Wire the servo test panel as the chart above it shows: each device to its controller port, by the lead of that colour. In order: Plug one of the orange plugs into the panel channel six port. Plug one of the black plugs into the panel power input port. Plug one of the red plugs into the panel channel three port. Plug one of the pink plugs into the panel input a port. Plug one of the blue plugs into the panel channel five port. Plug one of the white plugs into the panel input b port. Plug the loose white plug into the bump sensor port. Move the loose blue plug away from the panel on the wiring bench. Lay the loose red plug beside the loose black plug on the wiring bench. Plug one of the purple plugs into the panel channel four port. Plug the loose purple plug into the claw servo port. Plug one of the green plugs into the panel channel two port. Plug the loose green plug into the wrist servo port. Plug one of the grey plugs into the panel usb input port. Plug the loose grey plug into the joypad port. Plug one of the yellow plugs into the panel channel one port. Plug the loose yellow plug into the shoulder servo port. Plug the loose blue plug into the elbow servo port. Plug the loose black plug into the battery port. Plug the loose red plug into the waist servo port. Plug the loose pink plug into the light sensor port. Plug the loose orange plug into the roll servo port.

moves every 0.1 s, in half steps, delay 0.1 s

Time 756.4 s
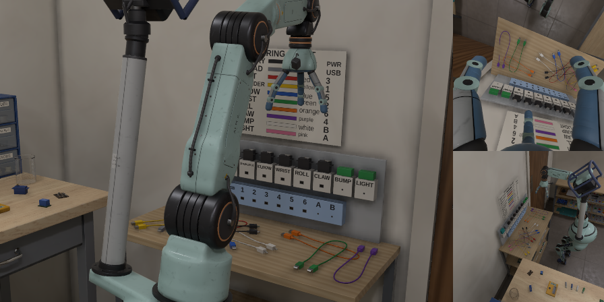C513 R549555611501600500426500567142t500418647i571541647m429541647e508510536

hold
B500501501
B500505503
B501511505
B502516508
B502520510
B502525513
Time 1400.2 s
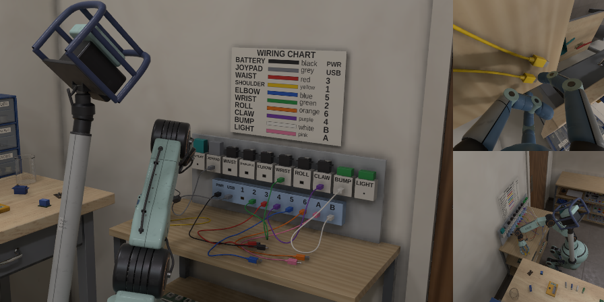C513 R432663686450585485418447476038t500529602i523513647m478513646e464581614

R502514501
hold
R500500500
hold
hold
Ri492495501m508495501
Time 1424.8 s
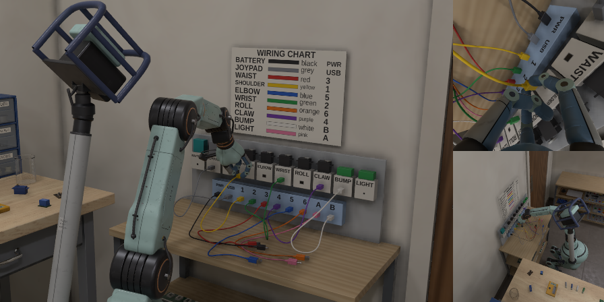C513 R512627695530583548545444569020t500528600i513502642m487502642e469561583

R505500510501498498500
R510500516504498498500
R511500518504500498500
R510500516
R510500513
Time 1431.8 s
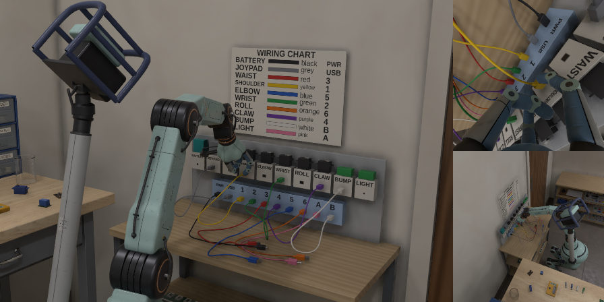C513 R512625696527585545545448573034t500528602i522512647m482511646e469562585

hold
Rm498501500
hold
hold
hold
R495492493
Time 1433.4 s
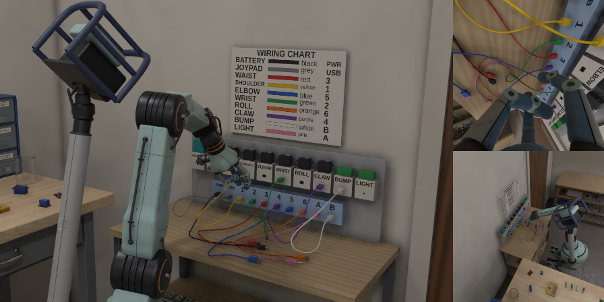C513 R512630659547585522578448535038t500528602i523513647m477513647e463555563

R511536414498552499500
R512536413498554499500
R513536411499554502500
R513536411499554502500
R513536414497552500500
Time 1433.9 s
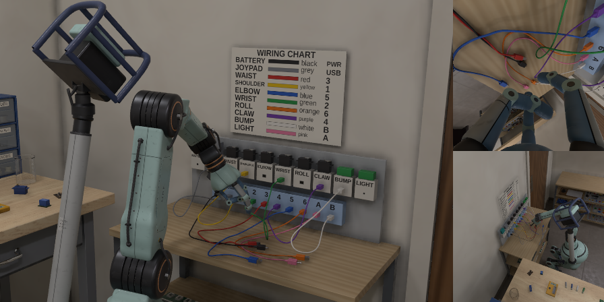C513 R515640634552585497585448494038t500528602i523513647m477513647e461554558

R515538415497552500500
R514538420498548499500
R512540437498538499500
R508542457499526502500
R504536477499514502500
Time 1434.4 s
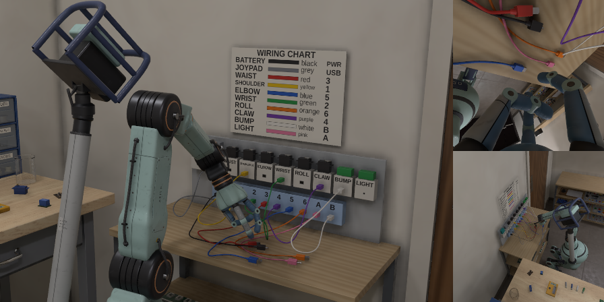C513 R519651614547585477576448462038t500528602i523513647m477513647e461554560

R501526493
R500514500
hold
hold
hold
R499516502
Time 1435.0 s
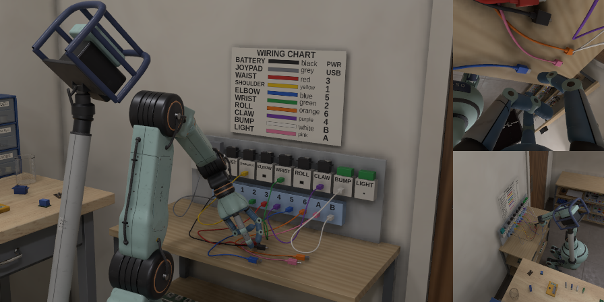C513 R519654614546585476576448461038t500528602i523513647m477513647e461555561

R495532503500498500500
R496544505500496500500
R497546503
R499536502
R497524500
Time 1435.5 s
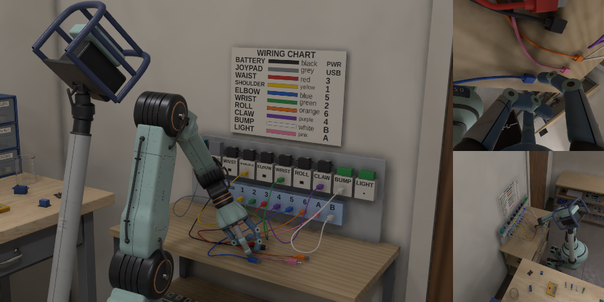C513 R518664615547585477576448462038t500528602i523513647m477513647e464556567

R498514499
hold
hold
hold
hold
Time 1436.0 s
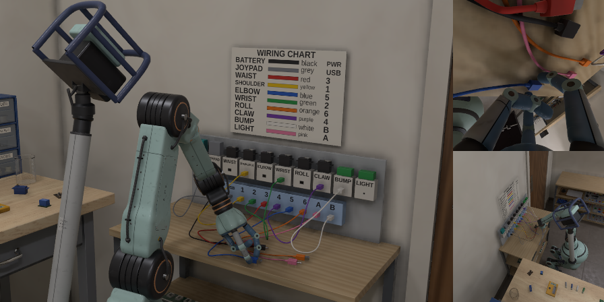C513 R518666614547585477577448462038t500528602i523513647m477513647e464556568

Ri491495500m508496501
Ri483490492m517490492
Ri483490492m517490492
Ri483491490m517490490
Ri483493489m517493489
Ri482496489m519496489
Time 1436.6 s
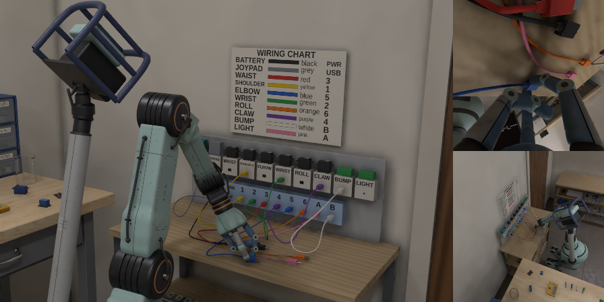C513 R518666614547585477577448462021t500528602i513503643m486504643e464556568

Ri482498490m518498490
Rm518499491
Rt500500499i483499491
Rt500500498
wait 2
R500490500
R500478500500498500500
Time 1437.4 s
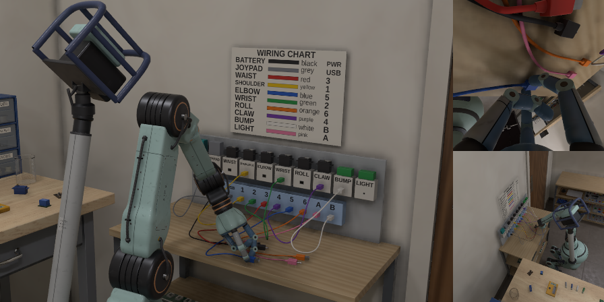C513 R518666614547585477577448462020t500528600i513502642m487503642e464556568

R499460507500494500500
R500446518500488500500
R501438538500476500500
R503432558500462500500
R504430569500454500500
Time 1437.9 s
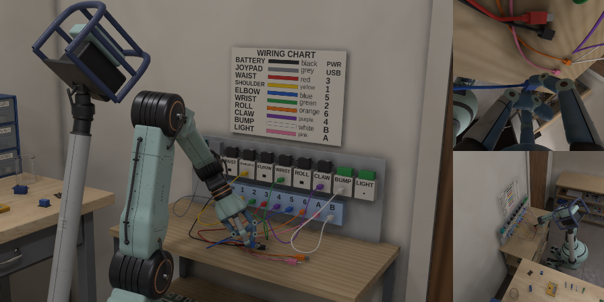C513 R518654619549585482580448471020t500528600i513502642m487503642e462555562

R504430575501450498500
R504430578501448498500
R504434578500450500500
R506442579500448500500
R507454577501448498500
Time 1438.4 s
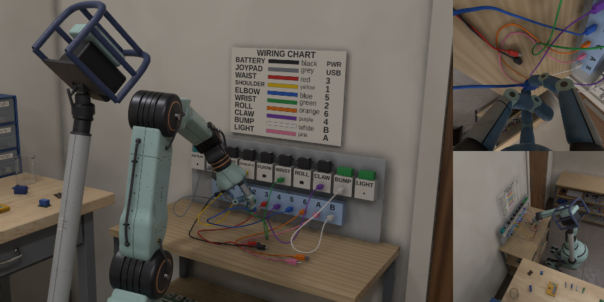C513 R519633642552585508584447514020t500528600i513502642m487503642e461554559

R510466580501446498500
R510478580501446498500
R510484580503446500500
R510486580503448500500
R513488580503450500500
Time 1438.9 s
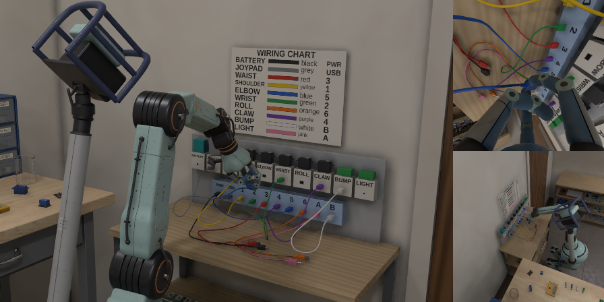C513 R521626663543585530569447549020t500528600i513502642m487503642e463555565

R514492576503454500500
R516502567502466501500
R518510553500480500500
R515510534501490498500
R510508519
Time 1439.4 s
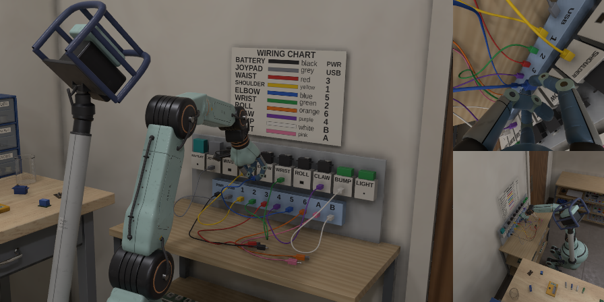C513 R524625683530585544547447571020t500528600i513502642m487503642e469560579

R506504508
hold
hold
hold
hold
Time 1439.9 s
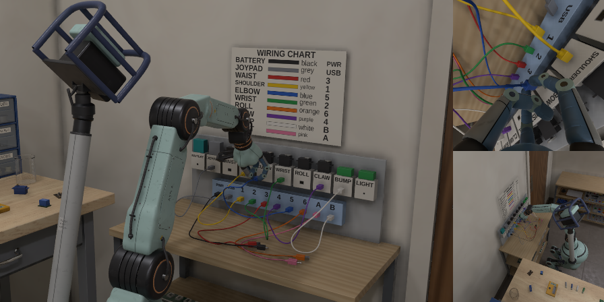C513 R526626685530584545547446570020t500528600i513502642m487503642e470560580

hold
R506500508501500498500
R510502516
R511502518501500498500
R510500516
R510500513501500498500
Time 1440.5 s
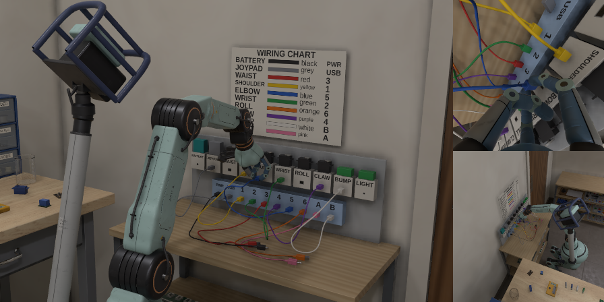C513 R528626688531584546546445570020t500528600i513502642m487503642e471562583

R510500513
R508500512
R505500510
R505500507
R503502505
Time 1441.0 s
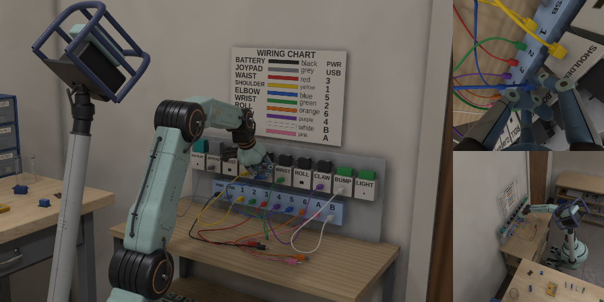C513 R529626691531583546546445570020t500528600i513501641m486501642e473563585

hold
hold
hold
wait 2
R502502504505500507500
R503502505506500508500
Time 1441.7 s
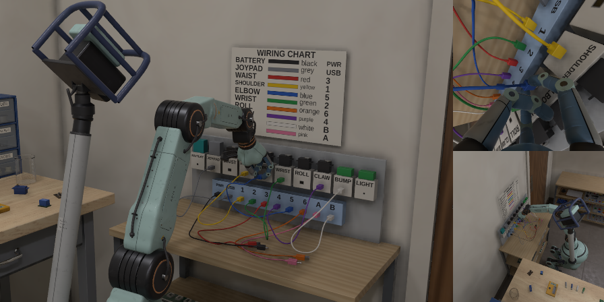C513 R529626691531583546546445569020t500528600i513501641m487501641e473563585

R503502505498500496500
R502502507490500484500
R502502507494500492500
R502500504503500505500
R502500501
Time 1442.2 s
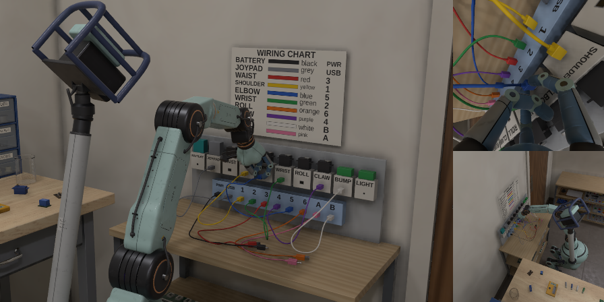C513 R530626692533583545545445570020t500528600i513501641m486500641e473563586

R500502500
R500502500
hold
hold
hold
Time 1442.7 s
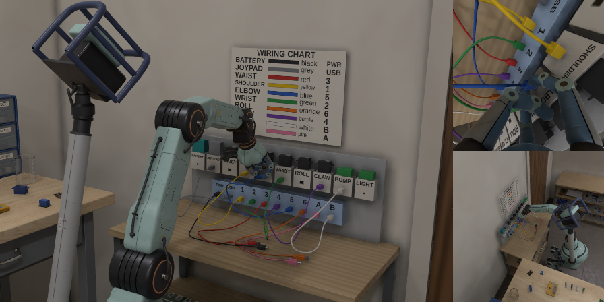C513 R530626692531583546546444569020t500528600i513501641m486501641e473563585

hold
Ri498502498m503502498
Ri507505499m493505499
Ri507506499m493506499
Ri507507498m493507498
Ri509508501m491508501
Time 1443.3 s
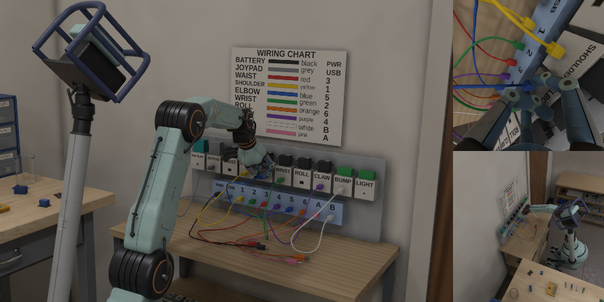C513 R530626692531583546546444569028t500528600i518505640m482505640e473563586

Rt500500501i504505504m496505504
Rt500500502i498501504m502502504
Ri494499503m506500503
Ri496500503m504500503
Ri499501503m501501503
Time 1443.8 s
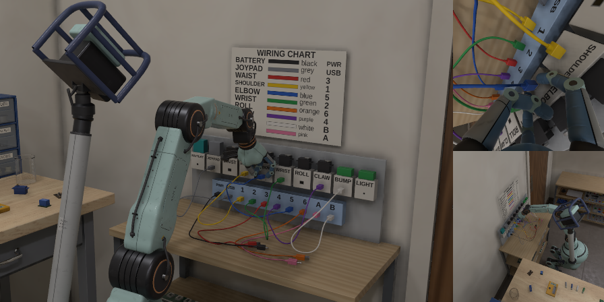C513 R530626692531583546546444569032t500528602i520510644m480510644e473563585

hold
hold
R494500489
R486500480499500502500
R484500476498496506500
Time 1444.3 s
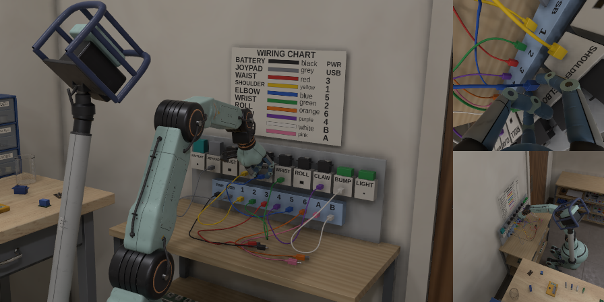C513 R528626689531583546546445569033t500528602i520511646m480512647e472562583

R486502477496492507500
R493504486498494506500
R498502496
hold
hold
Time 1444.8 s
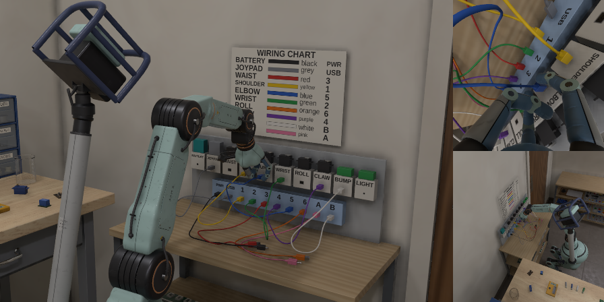C513 R526627686526585546545448572033t500528602i520511646m480511647e471561581

Ri491495500m509495500
hold
Ri491495500m509495500
hold
hold
hold
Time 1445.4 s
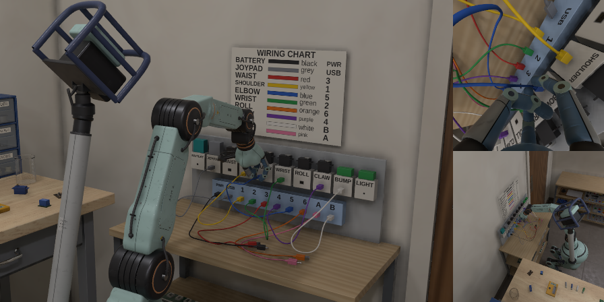C513 R526627686526585546545448572019t500528602i511506647m489506647e471561581

hold
hold
hold
R503500503
R506500505
R508500509
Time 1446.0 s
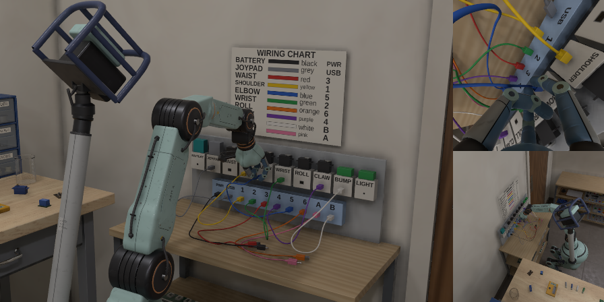C513 R527627687526585546545448572018t500528602i510505647m489505647e472561582

R509500511i500501500
R510498513t500500498i499503500m501505500
R510498516i499507501m501509501
R511498518i498513502m501515502
R511496518i499517503m499518504
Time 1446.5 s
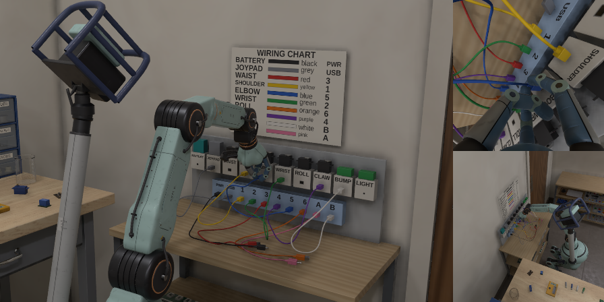C513 R528626689525585545546448572017t500528600i511501645m490501645e473563585

R510498516i500518504m497519505
R510496516
R510498516
R508502515
R502500504
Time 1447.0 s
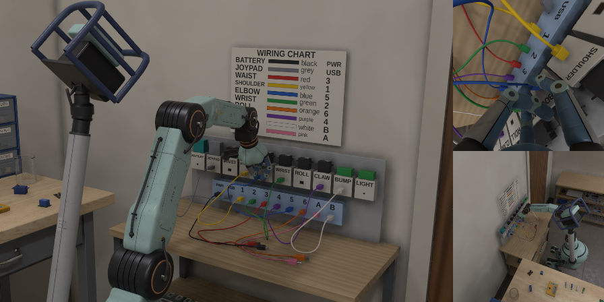C513 R529626689525586545546449573017t500528600i510501646m489501645e473563586

R497498495
R492494488
R490490487501500498500
R494494492i501494498m502495498
R498498499i502485496m503485495
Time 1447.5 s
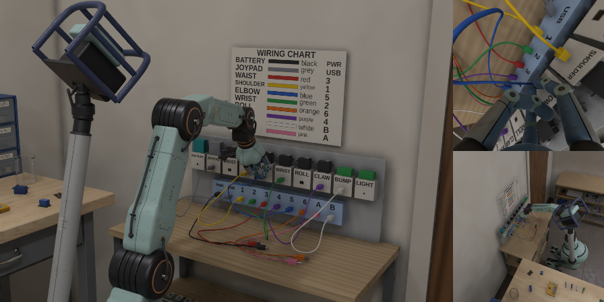C513 R527625686526585545545448572027t500528600i510514649m488515649e471561581

Ri501483495m503487496
Rt500500501i499496499m501497499
Rt500500502i508509501m491508501
Ri507511501m492507500
Ri508509500m491506500
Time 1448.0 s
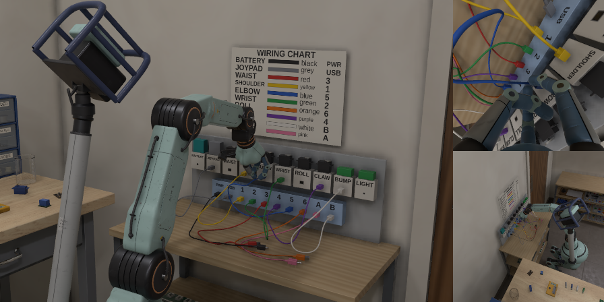C513 R526625686526585545545448572025t500528602i515507646m486507646e471561581

Ri508506501m491506501
Rt500500498i506504501
Rm496503501
hold
hold
hold
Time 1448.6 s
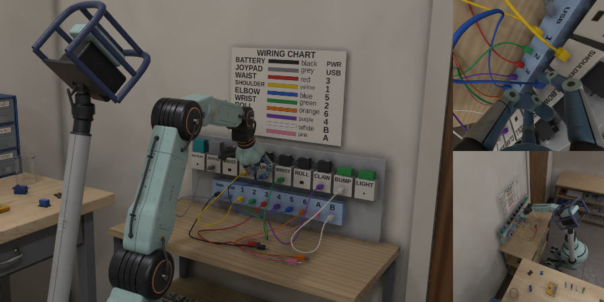C513 R526625686526585545545448572038t500528601i523513647m477513647e471561581

Rt500500501
Rt500500502
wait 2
R495492493
R490482484500502500500
R482472469500504500500
R475470455499510502500
R471478438496522502500
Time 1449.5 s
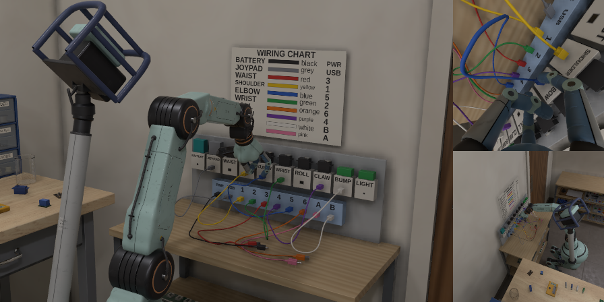C513 R524621681527585545547448571038t500528602i523513647m477513647e467558574

R467492424493534502500
R464500416493544505500
R465508412492548506500
R472514413492550506500
R480520422493552505500
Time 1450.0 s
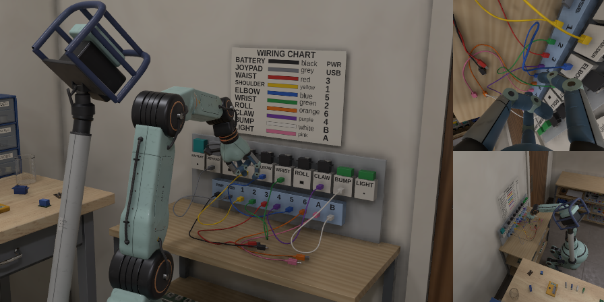C513 R515620659537588529571453552038t500528602i523513647m478513647e461554559

R495536432496552502500
R513552445498552499500
R527566457500552494500
R533572465499550492500
R536574468499548492500
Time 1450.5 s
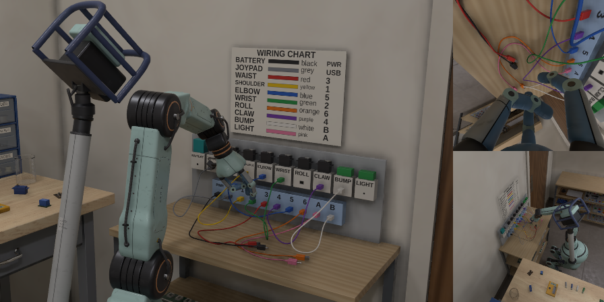C513 R518633642547588507587452513038t500528602i523513647m478513647e461554560

R533572471498542493500
R524568478500532494500
R515560486500520494500
R507544492500510497500
R501526498500502500500
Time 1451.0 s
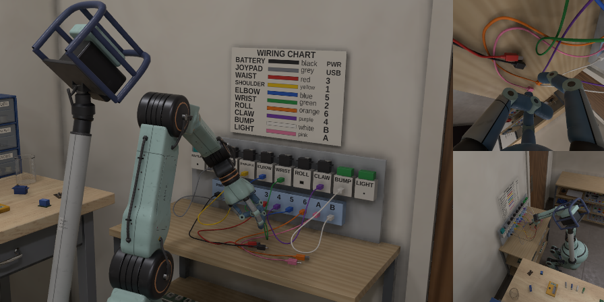C513 R525651636552585492584447487038t500528602i523513647m478513647e465557570

R500514500
hold
hold
hold
Ri495497500m504498500
hold
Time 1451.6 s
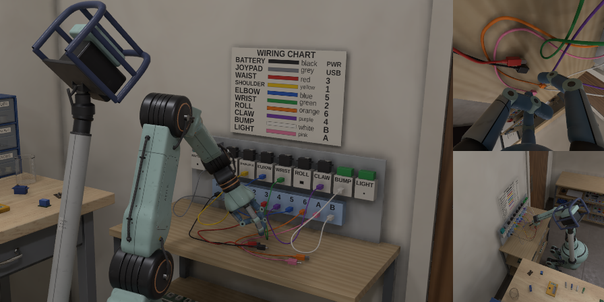C513 R525654636552585492584448487038t500528602i523513647m478513647e466557571

Rm504498500
Ri498499500
hold
hold
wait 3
R504514498500498500500
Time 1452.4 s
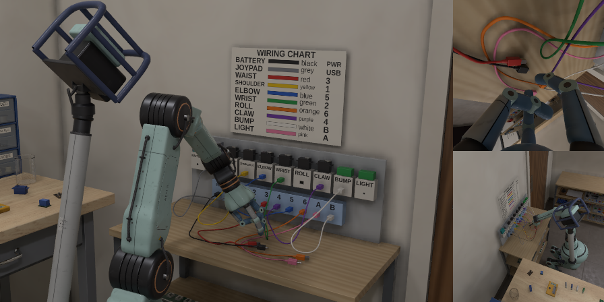C513 R525654636552585492584448487031t500528602i518510647m482511647e466557571

R510530498500496500500
R513540498500496500500
R511544496500496500500
R505540497500496500500
R498532499
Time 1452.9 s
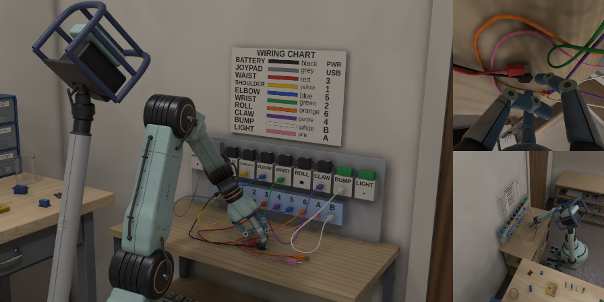C513 R528664635552585494585448490031t500528602i518510647m482511647e468559576

R493518502
R487508502
R486504501
R490500499
R494500500
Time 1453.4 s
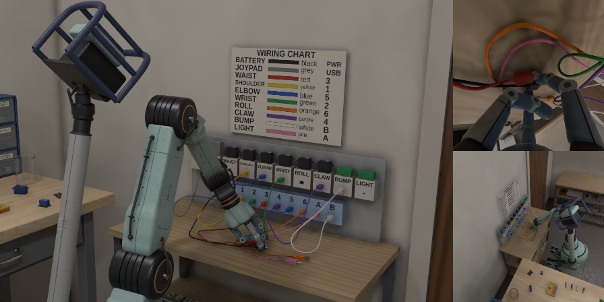C513 R525666636552585494585448490031t500528602i518511647m482511647e468559577

hold
hold
hold
Ri500499500
hold
hold
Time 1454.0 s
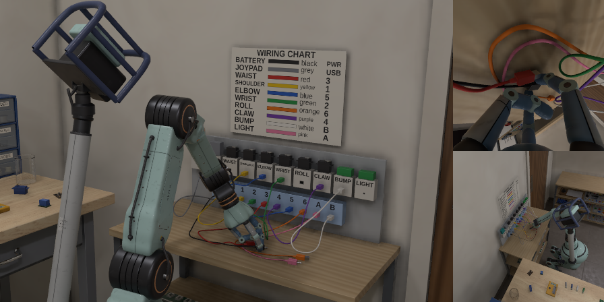C513 R525666636552585494585448490031t500528602i518511647m482511647e468559577

Rm512493497
Ri498499500m517490491
Ri486492495m512493494
Ri483491491m503497501
Rm516493489
Rm518493488
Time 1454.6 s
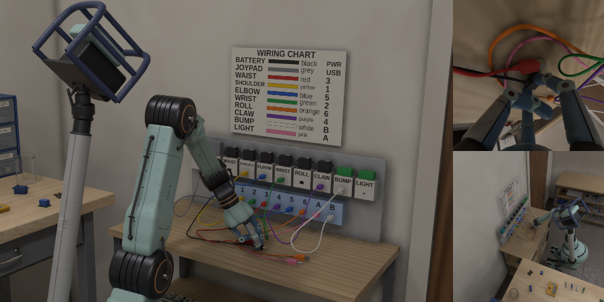C513 R525666636552585494585448490021t500528602i516507646m489503644e468559576

Ri486496493m519493486
Ri486498494m517496489
Rt500500499
Rt500500498i485498494
Rt500500499
hold
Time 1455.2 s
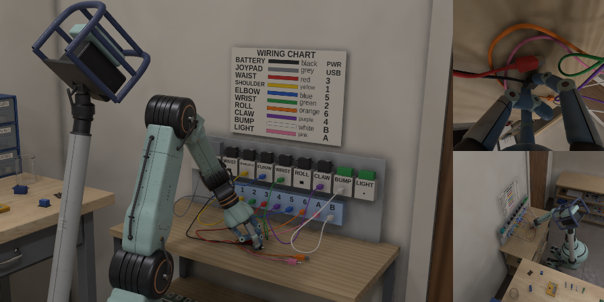C513 R525666636552585494585448490021t500528601i517506645m491500642e468559576

Rt500500501i504502500m498503500
Ri507504500m492505499
Rt500500501i509505499
Ri508504499m492504498
Ri501502501m491506503
Rt500500499i496500502m496505505
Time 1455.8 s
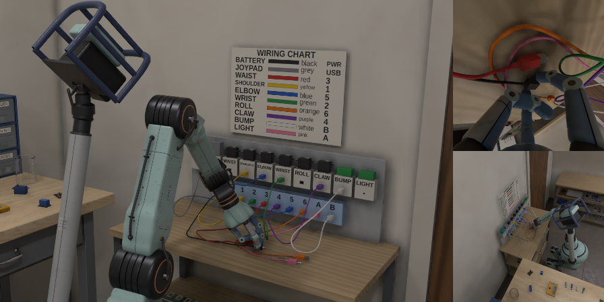C513 R525666636552585494585448490033t500528602i525511644m483505640e468559577

Rt500500498i493499502m501504504
Rm502502503
Rm502501502
Rt500500501i496499500
Ri496499500
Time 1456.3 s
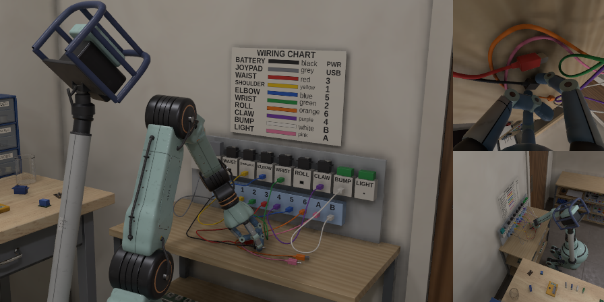C513 R525666636552585494585448490032t500528600i519510647m481510646e468559577

Ri496499499
Rt500500502
Rt500500501i499499499
Ri501500500
Ri502500500
